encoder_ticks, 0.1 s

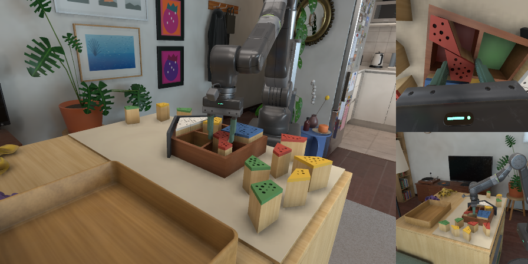R joints 6 35 82 0 62 -7, 557 -114 87, 0 0 -100, 3 -100 0, 54. Torso joints 432. Base. Camera 1226 75 354, -87 -34 -35, -37 93 2
2111,2451,2984,2048,2755,1963,54,432,0,0,2048

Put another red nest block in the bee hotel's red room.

2110,2446,2982,2047,2762,1964,54,433,0,0,2048
